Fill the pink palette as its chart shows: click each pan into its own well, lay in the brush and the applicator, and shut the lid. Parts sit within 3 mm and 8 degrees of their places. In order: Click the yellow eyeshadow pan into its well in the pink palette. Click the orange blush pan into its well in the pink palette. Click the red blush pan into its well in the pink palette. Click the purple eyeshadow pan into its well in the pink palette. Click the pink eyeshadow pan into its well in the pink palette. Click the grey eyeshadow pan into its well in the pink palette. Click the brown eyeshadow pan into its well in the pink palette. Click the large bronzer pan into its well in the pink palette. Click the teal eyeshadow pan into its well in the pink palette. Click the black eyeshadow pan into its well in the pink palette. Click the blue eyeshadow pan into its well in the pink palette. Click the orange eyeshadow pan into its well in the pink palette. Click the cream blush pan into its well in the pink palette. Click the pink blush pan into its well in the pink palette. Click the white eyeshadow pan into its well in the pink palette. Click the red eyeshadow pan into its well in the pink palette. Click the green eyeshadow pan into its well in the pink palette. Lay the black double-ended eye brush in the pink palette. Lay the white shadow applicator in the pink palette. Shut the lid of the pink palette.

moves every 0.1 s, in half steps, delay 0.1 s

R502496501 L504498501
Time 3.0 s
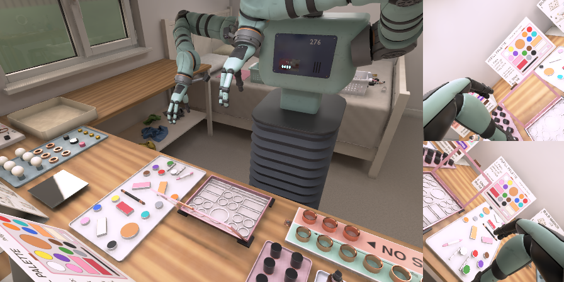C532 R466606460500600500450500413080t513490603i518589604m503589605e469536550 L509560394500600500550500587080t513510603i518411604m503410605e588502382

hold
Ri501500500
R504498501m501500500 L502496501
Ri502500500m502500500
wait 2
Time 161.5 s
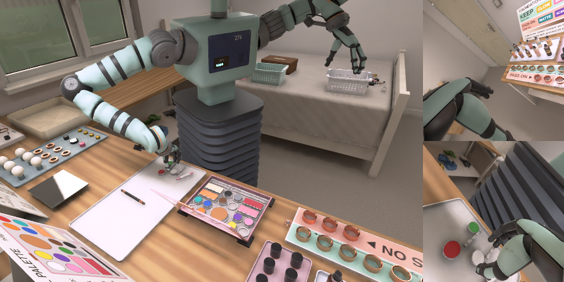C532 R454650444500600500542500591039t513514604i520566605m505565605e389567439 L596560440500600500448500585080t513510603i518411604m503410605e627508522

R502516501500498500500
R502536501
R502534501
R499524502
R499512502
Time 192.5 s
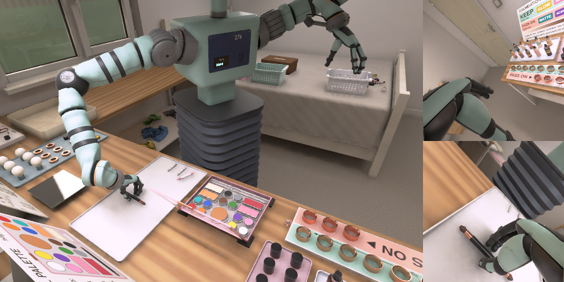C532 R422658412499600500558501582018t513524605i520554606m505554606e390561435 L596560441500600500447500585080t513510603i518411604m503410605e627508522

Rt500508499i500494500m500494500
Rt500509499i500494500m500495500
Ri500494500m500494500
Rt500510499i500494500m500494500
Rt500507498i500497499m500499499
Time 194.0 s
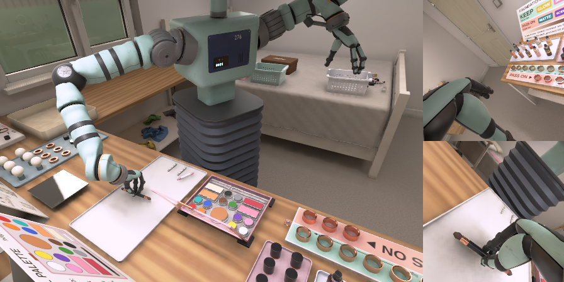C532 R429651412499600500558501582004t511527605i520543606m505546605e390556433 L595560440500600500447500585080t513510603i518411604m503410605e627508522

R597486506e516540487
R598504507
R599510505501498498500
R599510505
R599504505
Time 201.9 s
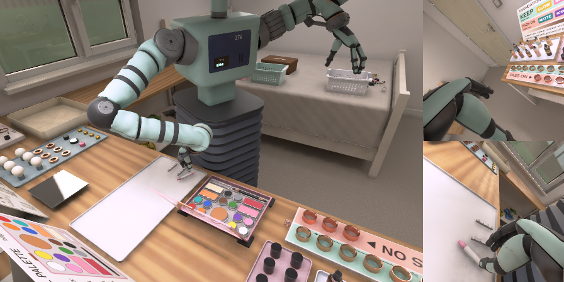C532 R469650439500600500445500583020t512523605i520555605m506556605e421574407 L596560440500600500448500585080t513510603i518411604m503410605e627508522

R500522500500502500500
R502544501500506500500
R502540501
R499526502
R499512502
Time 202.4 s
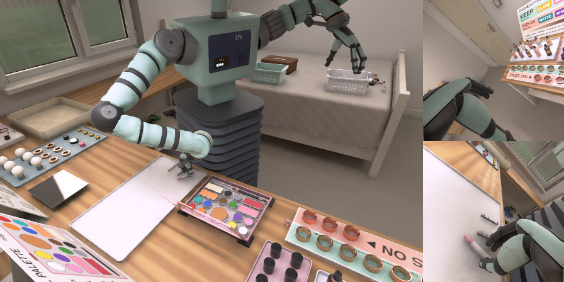C532 R469657439500600500447500585020t512523605i520555605m506556605e423579408 L596560440500600500448500585080t513510603i518411604m503410605e627508522

hold
Rt500507500i500495500m500495500
hold
Ri500495500m500495500
Rt500508499i500495500m500494500
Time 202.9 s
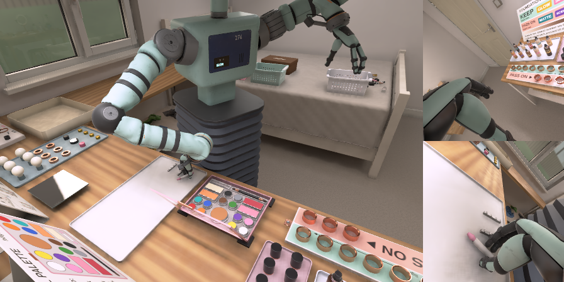C532 R469658439500600500447500585014t513525605i520551605m506552605e423579408 L596560441500600500447500585080t513510603i518411604m503410605e627508522

Rt500509499i500495500m500495500
Rt500509499i500495500m500494500
Rt500510499i500494500m500494500
Ri500496500m499498500
Rt501511497i499498499m499498499
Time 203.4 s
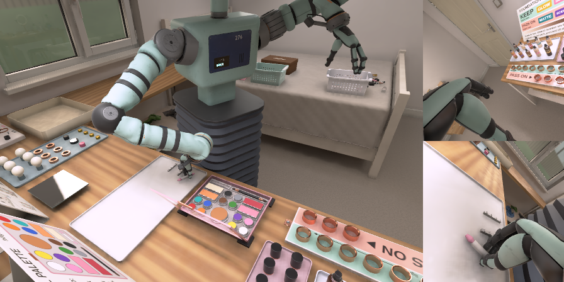C532 R469658439500600500447501585007t513526606i521545606m506545606e422579408 L596560441500600500447500585080t513510603i518411604m503410605e627508522

Rt501514495m499498497
Rm500498498
Rt501516496i499495499m500495499
hold
hold
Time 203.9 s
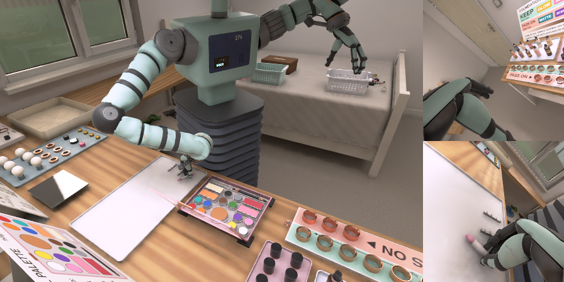C532 R469658439500600500447501585005t513528606i520546606m506546606e423579408 L596560440500600500448500585080t513510603i518411604m503410605e627508522

R501492503502504501500
R504482501502508501500
R509468497500514500500i499494498m499494497
R516460494500518500500
R524462492500524500500
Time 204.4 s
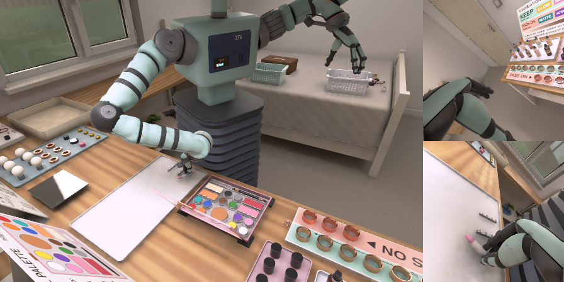C532 R471653438500600500454500589004t513529606i521546606m506546607e421576408 L596560440500600500448500585080t513510603i518411604m503410605e627508522

R530472486500530500500
R533486486500534500500
R535498487500534500500
R535506487500534500500
R533508486500532500500
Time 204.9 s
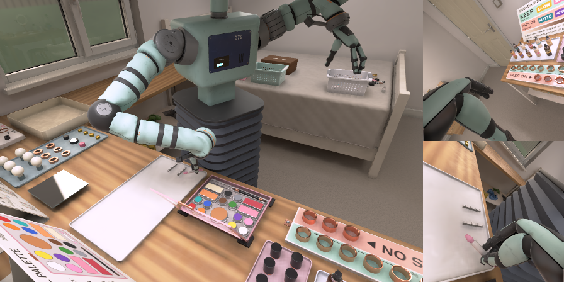C532 R480649434499600500482500598004t513529606i521545606m505546607e421578409 L596560440500600500448500585080t513510603i518411604m503410605e627508522

R535506487499532497500
R533502486498534499500
R533500486500534500500e500524514
R535500487498532499500
R535500487498532499500
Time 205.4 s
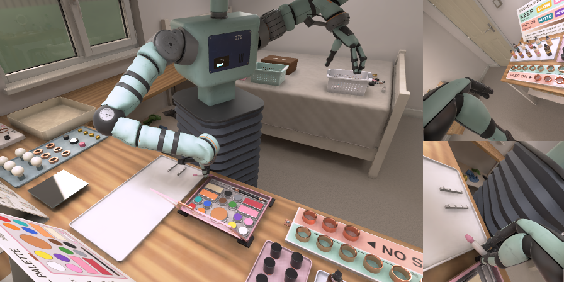C532 R489651430499600501514499599004t513529606i521545606m505546607e422584412 L596560441500600500448500585080t513510603i518411604m503410605e627508522

R536498485498534499500
R536500485498534499500i498493497m500493496
R532498487501532498500
R528498490501526498500
R523498491498522499500
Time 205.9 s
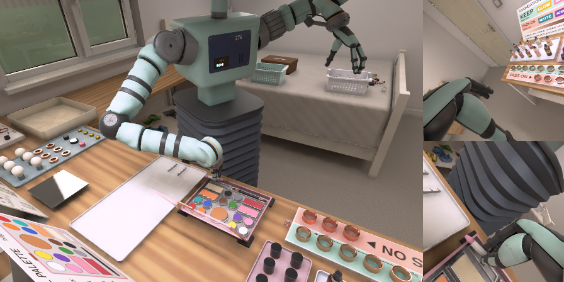C532 R499651425500600501543499590004t512528606i521544606m506545606e423589415 L596560440500600500447500585080t513510603i518411604m503410605e627508522

R516498494498516499500
R512498496498510499500
R506498499500506500500
hold
hold
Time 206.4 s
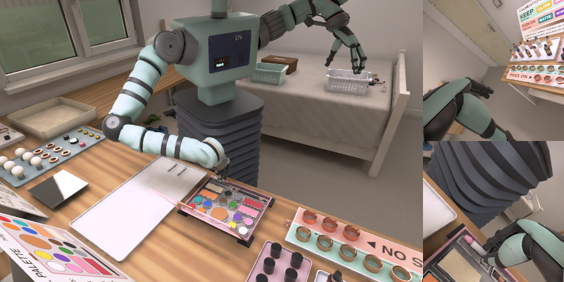C532 R502651424500600501553499585004t512528606i521544606m506545606e424591416 L596560441500600500448500585080t513510603i518411604m503410605e627508522

R499506504498504499500
R503514507498508499500
R501514506
R501512503t501511498i498496499m499495498
Rt500504499i499499499m500498499
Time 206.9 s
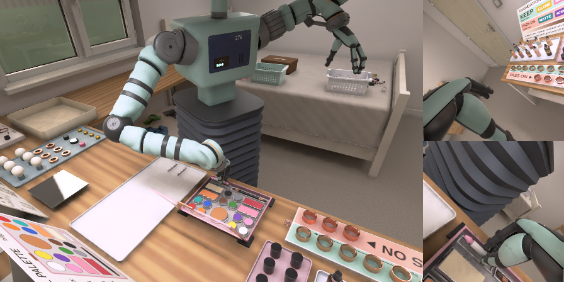C532 R503655424500600500556500583004t512528606i521544606m506545606e424593418 L596560441500600500448500585080t513510603i518411604m503410605e627508522

Rt500499500i500501500m500501500
R499496502m500501500
Rt500499500i501502500m500502500
Rt500498500i500503500m500503500
Rt500496499i500506500m500506499
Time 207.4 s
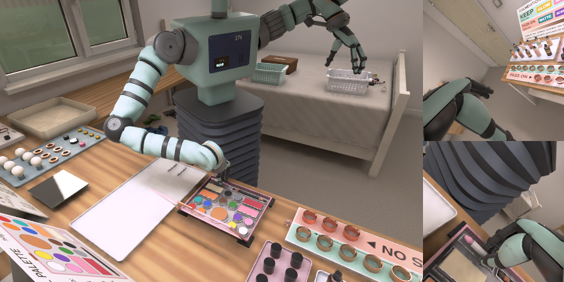C532 R503655424500600500556500583008t512526607i521546606m506547606e424593418 L596560440500600500448500585080t513510603i518411604m503410605e627508522

Rt500498498
Rt500501498i499504499
Ri499503500m499502500
Rt500502500
R499496502t500502500m499501500
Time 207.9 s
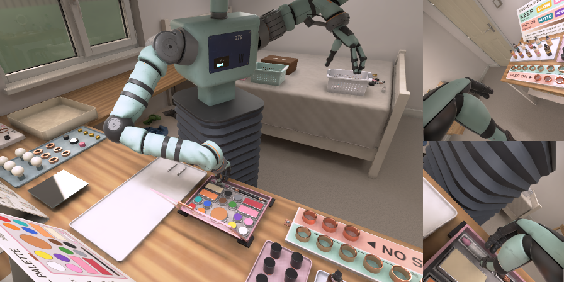C532 R503655424500600500556500583013t512525605i520551605m506552605e424593418 L596560440500600500448500585080t513510603i518411604m503410605e627508522

R498494499m499501500
R498492499m499500500
R498490499m500499500
R498490499i500499500
hold
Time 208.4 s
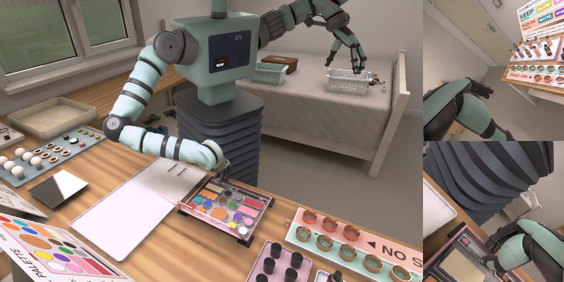C532 R502653424500600500556500583013t512527605i520552605m505552605e423592417 L596560440500600500447500585080t513510603i518411604m503410605e627508522

hold
R499498502
R498496499t500498500i500503500m500503500
R495486490t500492500i500508500m500508500
R491474477t500487500i500513500m500513500
R485464464i500511500
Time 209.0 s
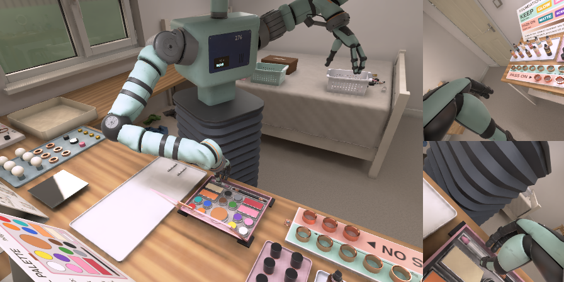C532 R501651421500600500556500583025t512521605i520558605m505558605e422590416 L596560441500600500448500585080t513510603i518411604m503410605e627508522

R481454452
R477442437501500498500
R473434428503498499500
R473430425503498499500
R473430425
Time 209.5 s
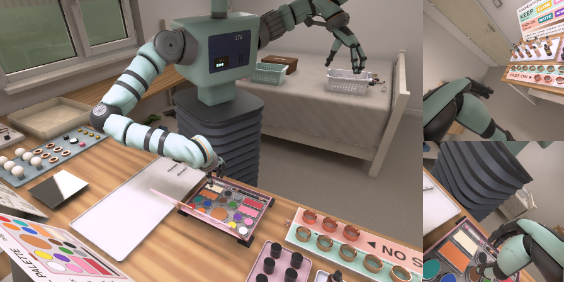C532 R495635403501600501555498583038t512514605i520565605m505565605e419578410 L596560440500600500447500585080t513510603i518411604m503410605e627508522

R473434425501500498500
R473434425503498499500
R473432425
R473432425500500500500
R473432425501500498500
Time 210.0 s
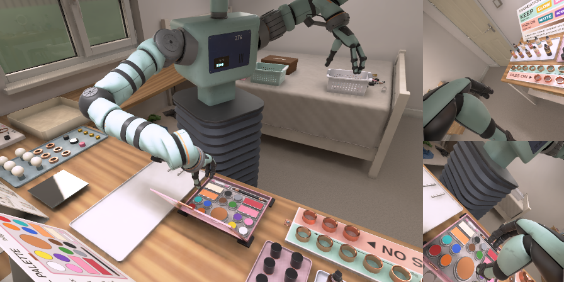C532 R487617382502600503555496584038t512514605i520565605m505565605e420564404 L596560440500600500447500585080t513510603i518411604m503410605e627508522

R471434424
R470446418500498500500
R470462414500498500500
R475494424502498501500
R482524443
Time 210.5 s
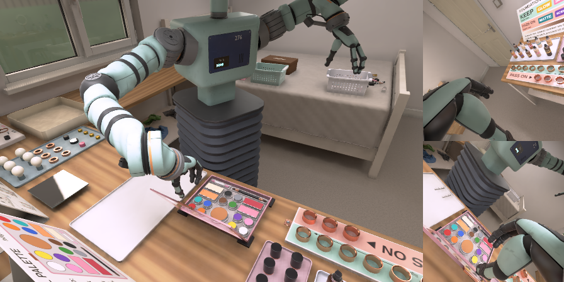C532 R479606359504600506553493584038t512514605i520565605m505565605e430555396 L596560440500600500447500585080t513510603i518411604m503410605e627508522

R499546483499500502500
R513554520
R517536533
R514510530
R515490531
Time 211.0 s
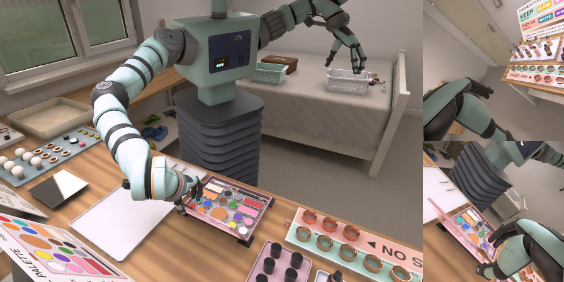C532 R481616361504600506553493584038t512514605i520565605m505565605e432561397 L595559441500600500447500585080t513510603i518411604m503410605e627508522

R520480535
R529472550
R538468563
R543472573e482516512
R548480581
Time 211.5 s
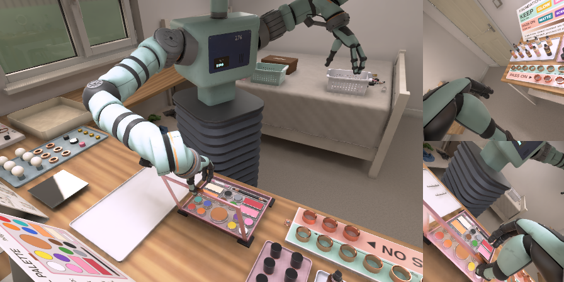C532 R490610375503600505553494584040t512513605i520565605m505565605e425562400 L596560440500600500447500585080t513510603i518411604m503410605e627508522

R550490585
R551498583t501502499
R549510582
R548520581
R545530577
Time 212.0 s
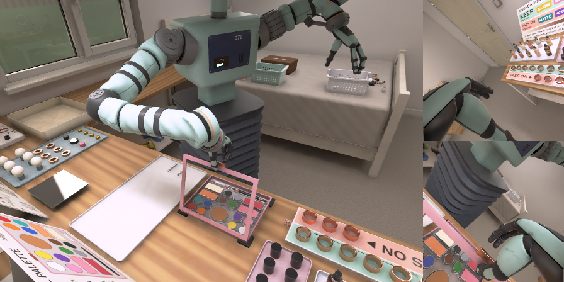C532 R504611397503600505553494584038t513514604i520565605m505565605e426570402 L596560440500600500447500585080t513510603i518411604m503410605e627508522

R543540573t500501500
R541548569
R537556564
R534564558t500500501
R528572552
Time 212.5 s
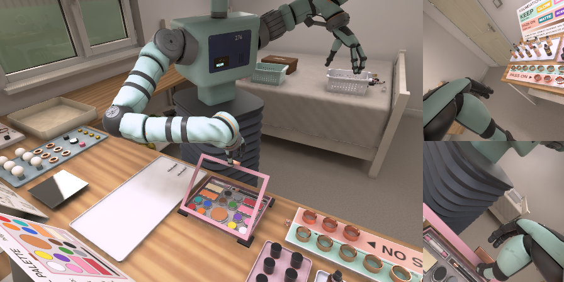C532 R515627415503600506553494584038t513514604i520565605m505565605e433583405 L596560441500600500447500585080t513510603i518411604m503410605e627508522

R524578544e525554528
R519580536
R512568525
R507552514
R503540509
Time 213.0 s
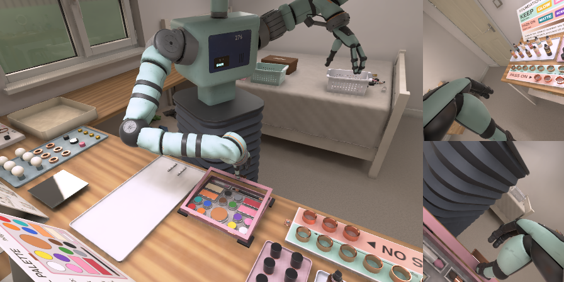C532 R520646423503600506553493584038t513514605i520565605m505565605e438594412 L596560441500600500447500585080t513510603i518411604m503410605e627508522

R501532506
R499522504
R501516503
R501510503
R499504502
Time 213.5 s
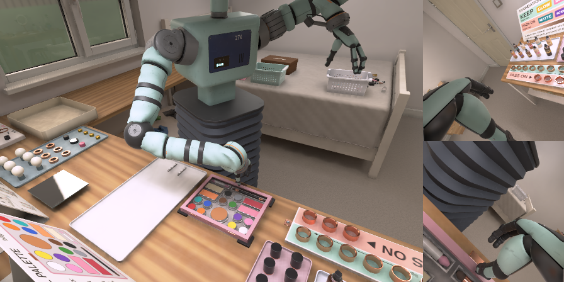C532 R521653424504600506553493584038t513514605i520565605m505565605e440596414 L596560441500600500447500585080t513510603i518411604m503410605e627508522

hold
hold
R497490501t499496499i500503500m500503500
R497476501
R499460502t500492500i500508500m500508500
R501448503t500488500i500512500m500512500
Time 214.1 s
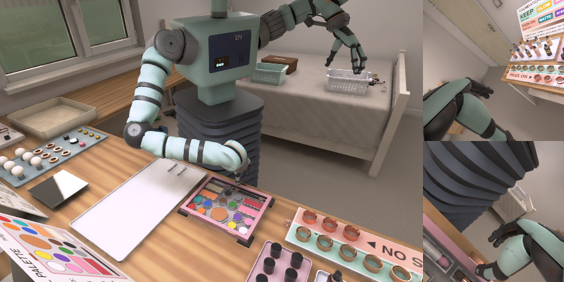C532 R520650424504600505553493584044t512511604i520567605m505567605e439595412 L596560440500600500448500585080t513510603i518411604m503410605e627508522

R501436503t500484500i500515500m500516500
R501430503t500483499i500517499m500517500
R501438503
R498450503m500507500
R501462503
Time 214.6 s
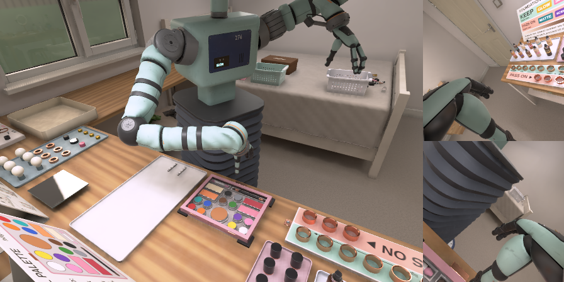C532 R521634424504600505553494584080t512491604i520589604m505588605e437589408 L596560441500600500447500585080t513510603i518411604m503410605e627508522

R501474503
R499486502
hold
hold
hold
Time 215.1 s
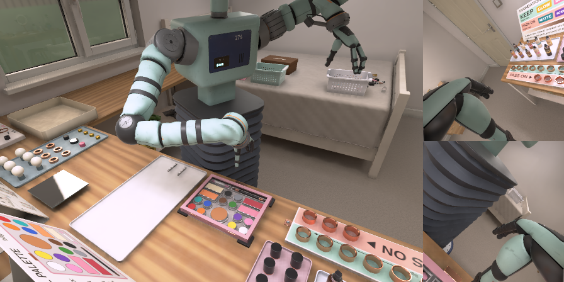C532 R521629424504600506553493584080t513490603i520589605m505590605e437588407 L596560441500600500448500585080t513510603i518411604m503410605e627508522

hold
hold
hold
hold
hold
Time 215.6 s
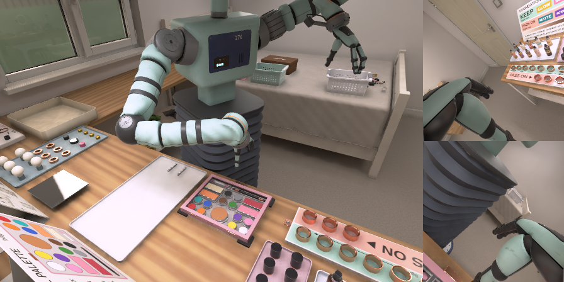C532 R521629424504600506553493584080t513490603i520589605m505590605e437588407 L596560441500600500447500585080t513510603i518411604m503410605e627508522

hold
hold
hold
hold
hold
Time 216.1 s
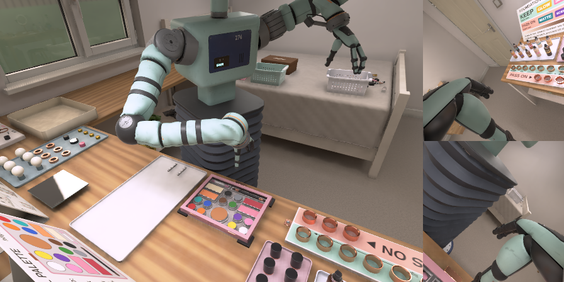C532 R521629424504600506553493584080t513490603i520589605m505590605e437588407 L596560441500600500447500585080t513510603i518411604m503410605e627508522

done
